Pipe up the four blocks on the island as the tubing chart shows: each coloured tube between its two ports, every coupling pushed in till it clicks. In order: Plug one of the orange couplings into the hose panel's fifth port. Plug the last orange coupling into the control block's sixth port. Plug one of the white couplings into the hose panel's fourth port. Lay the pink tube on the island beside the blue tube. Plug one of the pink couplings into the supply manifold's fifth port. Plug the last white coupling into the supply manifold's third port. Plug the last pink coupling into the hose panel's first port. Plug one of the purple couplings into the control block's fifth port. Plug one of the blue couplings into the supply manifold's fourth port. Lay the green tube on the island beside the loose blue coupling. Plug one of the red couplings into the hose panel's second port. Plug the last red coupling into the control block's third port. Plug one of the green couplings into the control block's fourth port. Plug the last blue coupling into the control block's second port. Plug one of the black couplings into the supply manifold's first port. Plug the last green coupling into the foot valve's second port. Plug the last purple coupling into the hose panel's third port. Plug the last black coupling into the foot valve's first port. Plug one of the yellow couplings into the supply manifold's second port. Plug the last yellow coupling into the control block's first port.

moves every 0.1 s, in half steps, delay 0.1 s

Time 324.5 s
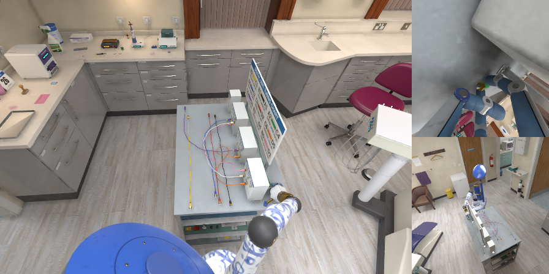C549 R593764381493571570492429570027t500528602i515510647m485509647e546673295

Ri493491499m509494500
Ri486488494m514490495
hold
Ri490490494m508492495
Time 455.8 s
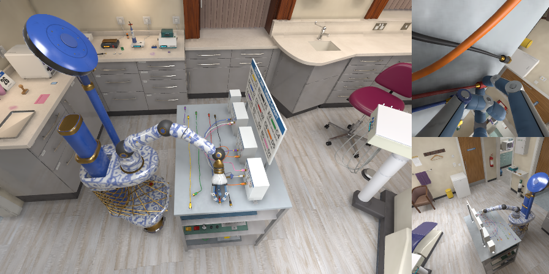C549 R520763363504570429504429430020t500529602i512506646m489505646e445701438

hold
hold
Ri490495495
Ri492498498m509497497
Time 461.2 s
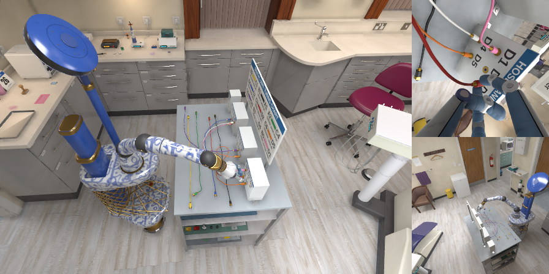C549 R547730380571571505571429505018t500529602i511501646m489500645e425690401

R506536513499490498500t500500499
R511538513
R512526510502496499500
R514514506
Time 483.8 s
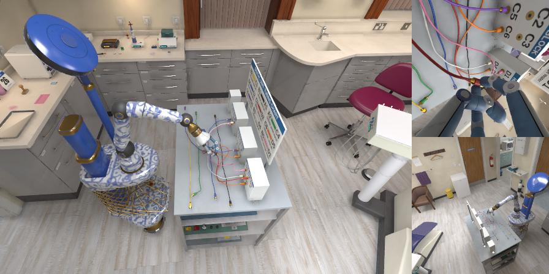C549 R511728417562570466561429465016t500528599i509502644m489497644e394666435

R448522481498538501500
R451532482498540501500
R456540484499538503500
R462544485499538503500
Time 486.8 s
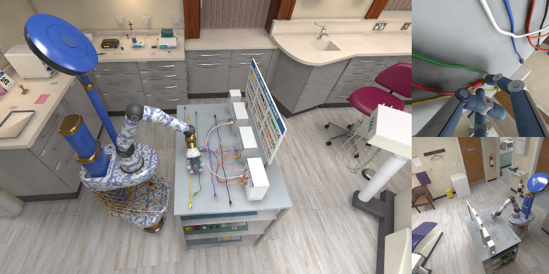C549 R486761406517571431517429432027t500529602i515509647m485509647e410671437

R496496502500484500500
R492496506500476500500
R490496507500470500500
R492500506500466500500
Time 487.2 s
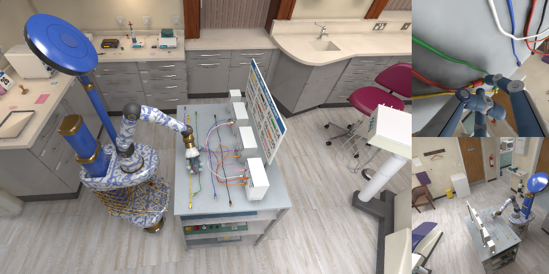C549 R485761407524570433524429434026t500529602i515508647m485509647e406669437

R492508502501468502500
R496518500501478502500
R498522501502490499500
R500516500
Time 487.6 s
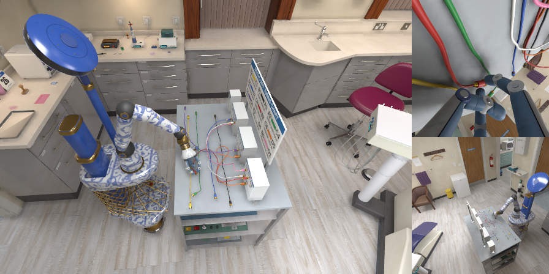C549 R484763408537571440538429440026t500529603i515508647m485509647e399667437

Ri501499500
R501506497501500502500i502496500m500496500
Ri502493500m500494500
Ri503491500m499492500
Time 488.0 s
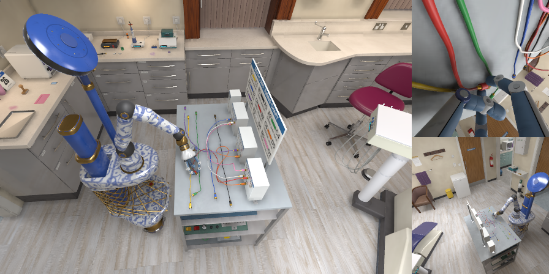C549 R484764408539570441539429441028t500529602i514511647m485511647e399667437

Ri503489500m499490499
Rm500489499
Ri485486491m516486491
Ri484486490m517486489
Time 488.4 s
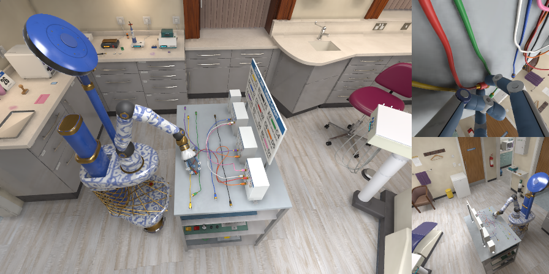C549 R484763408539570440538429441026t500529602i515509647m486508647e399667437

Rm515487490
Ri489488492m511489492
Ri490489493m510489493
Rm509490493
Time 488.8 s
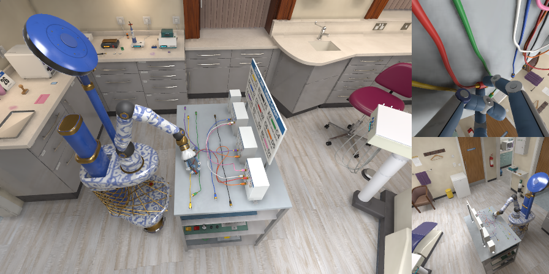C549 R484763407539570440538429441021t500529603i512506646m489506645e399667437

hold
hold
hold
R498506501t500499499
R498500501t500499500
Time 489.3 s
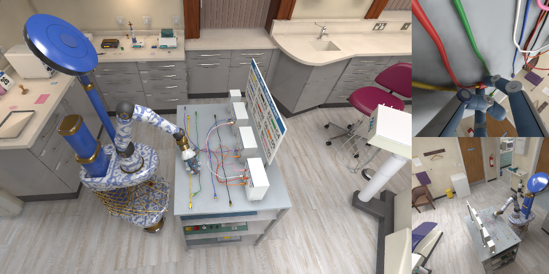C549 R484763407539570440538429441021t500529602i512506646m489506645e399667437

hold
R500502500i490493494m509495494
Ri490495495m510497495
hold
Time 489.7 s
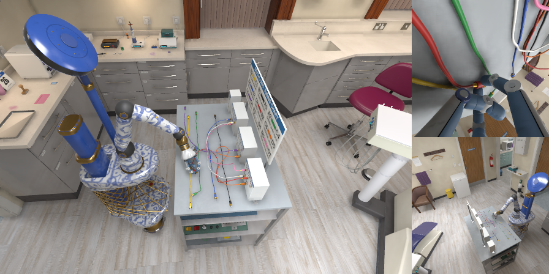C549 R484763407539571441539429441018t500528602i512502645m489501644e398666437

Ri488498496m511499497
Rt500500498i483498494m516501496
R500504500m518504496
Rm520505494
Rm521504492
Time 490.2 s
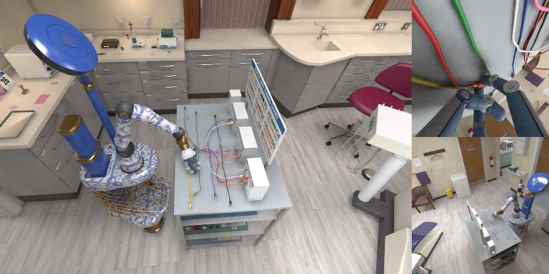C549 R484763408539571441539429441018t500528601i511504646m489504646e398666437

Rt500500501i483494492m520501492
Ri482494491m519498491
hold
hold
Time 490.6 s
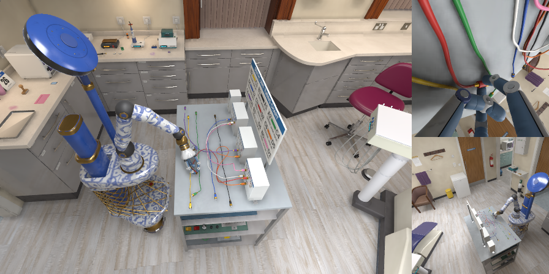C549 R484763408539571441539429441020t500528601i512505648m491508648e398666437

hold
R502480499500498500500t500500501
R504456500500492500500t500501500
R513438505500482500500t500500499i481496491
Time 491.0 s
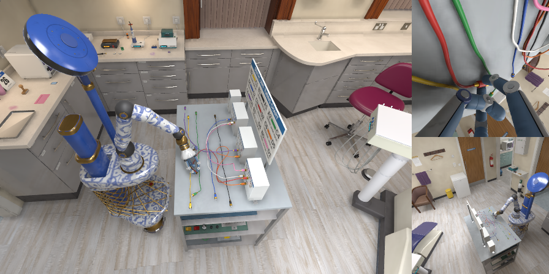C549 R484760408540571441539429441018t500528602i512502647m493508647e394666437

R524434508500474500500t500500499i482500492m514497493
R534432510500468500500i483502493m514498494
R541432511500466500500t500500501i484503494
R546432513500464500500
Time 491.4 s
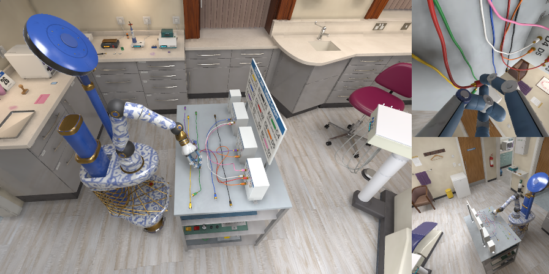C549 R489748410549571449549429449019t500528601i511500647m496511647e388664437

R547436515500464500500t500500501
R551444517499464498500
R537466511499476498500
hold
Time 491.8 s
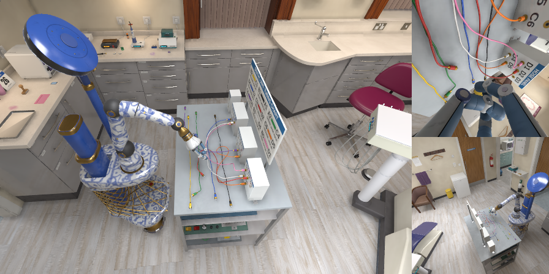C549 R500734414560571463560429463014t500528602i497499640m503513644e385664437

Rt500500499
R500500500500500500500
hold
hold
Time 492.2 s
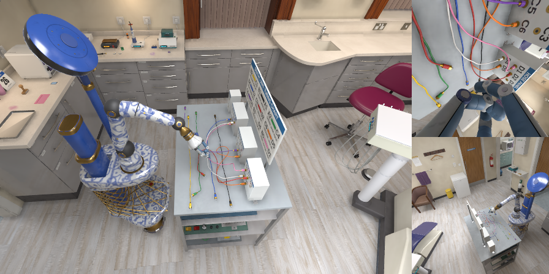C549 R502733414562571465562429466014t500528601i497498640m503513644e386664436

Rt500500501
hold
hold
Ri514508505m482495502
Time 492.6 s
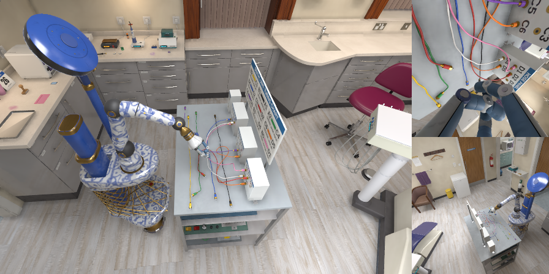C549 R502733414562571465562429466014t500528602i497498640m503513644e386664436

hold
Ri515508506m484496502
Rt500500499i510506503
Ri506504502
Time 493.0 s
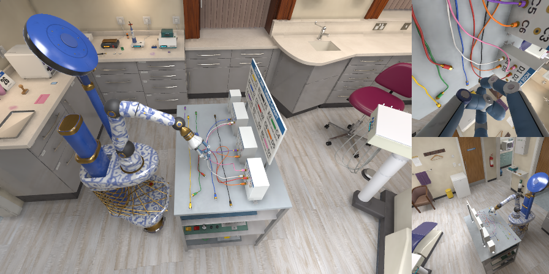C549 R502733414562571465562429466020t500528602i509505645m488508646e386664436

hold
hold
Rt500500501
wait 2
R491518491500504500500
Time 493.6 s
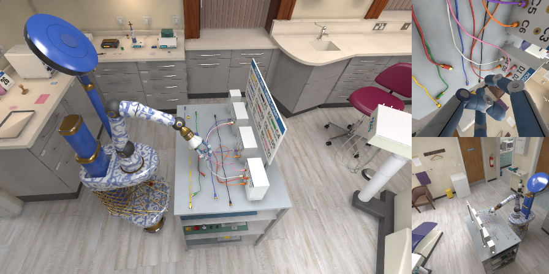C549 R502733414562571465562429466026t500528602i515509647m485509647e386664436

R484538481500510500500
R479554475500518500500
R477564471500522500500
R477568471500522500500
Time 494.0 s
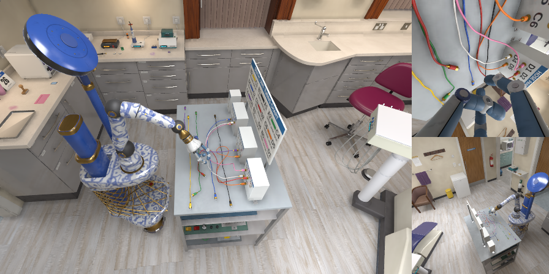C549 R499740410559571461559429461026t500528602i515509647m485509647e387664436

R479566475500522500500
R486554485500516500500
R495542494500510500500
R497524499
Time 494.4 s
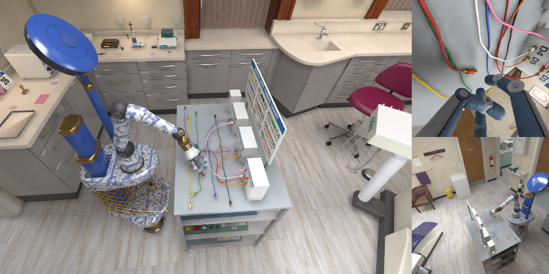C549 R495753405553571453553429453026t500528602i515509647m485509647e393665436

R500508500
hold
hold
R502518499
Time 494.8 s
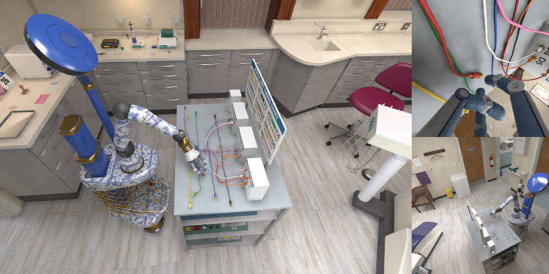C549 R494756405552571452552429452026t500528602i515509647m485509647e395666435

R504536498
R504538498
R500530500
R499518498
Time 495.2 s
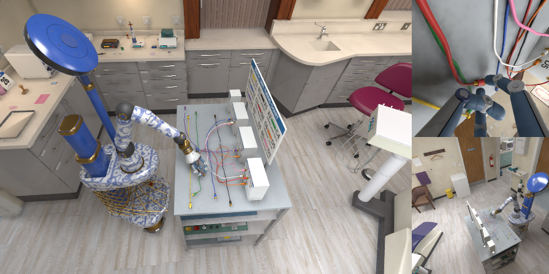C549 R495762405552571452552429452026t500528602i515509647m485509647e399667435

hold
Ri500497500m499498500
Ri501495500m498496500
Ri497493500m503493500
Ri484487492m515488492
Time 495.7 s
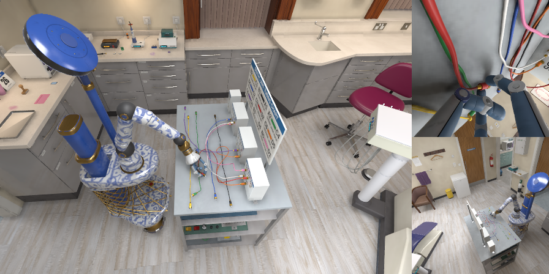C549 R495764405552570452552429452027t500528602i515510647m486510646e400667435

hold
Ri488489492m512490493
Ri490491493m510492494
Ri491491494m509492495
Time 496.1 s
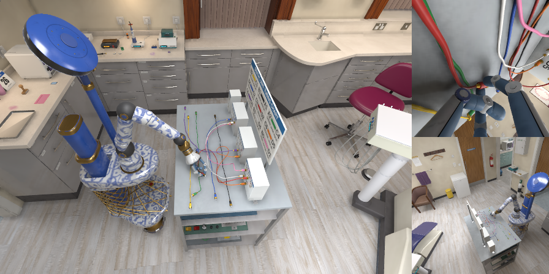C549 R495763404553570452551429452021t500528602i512507646m489507646e400667435

hold
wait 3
R498506501t500500499
R498502501
Rt500500501
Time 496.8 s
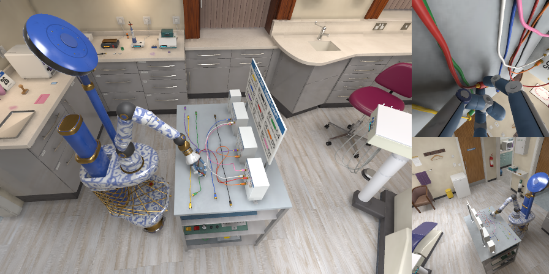C549 R495763404553570452551429452021t500528602i512507646m489506646e400667435

Rt500500501
Ri490494495
Rm509495495
Ri490496497m511495496
Rt500500499i484493493m516494493
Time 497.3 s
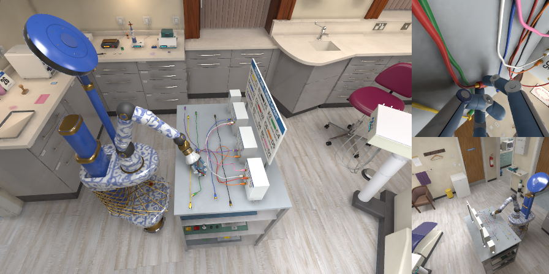C549 R495763404552570452551429452020t500528603i512505646m489505646e400667435

R500504500t500500498
Rm516493492
hold
Rt500500501
Ri484493491
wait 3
R502482499501496502500t500500501
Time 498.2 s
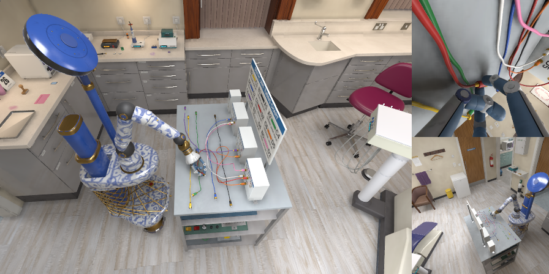C549 R495763404552570452551429452019t500528602i512505647m490504647e400667435

R505456502501490502500t500500499
R515434508500482500500i484497492m515497493
R529426514500472500500m515499493
R542422517500466500500
